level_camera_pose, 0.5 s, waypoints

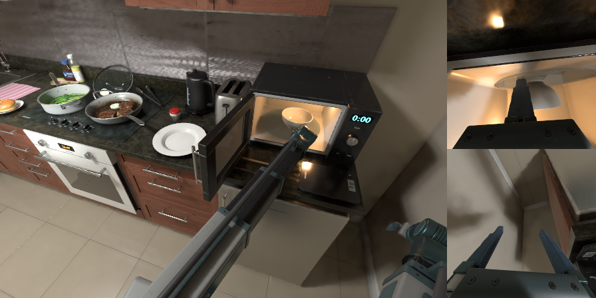R 593 663 324, 43 81 40, -68 0 73, 80. L 367 605 793, 28 57 77, -94 -1 34, 0. Camera 1581, 0 66 76, 100 0 0
R648666331543581540432500573080 L592651448528557577406499534000

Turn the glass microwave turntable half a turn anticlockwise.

R648666331542581539432500573080 L612653460531560574408500539000
